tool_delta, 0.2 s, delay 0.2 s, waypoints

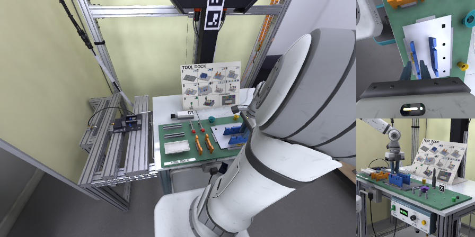R 314 458 374, 0 100 1, -5 -1 100, 22. Camera 562, 0 69 72, 100 0 0

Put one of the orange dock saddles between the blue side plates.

R533498493500501530504
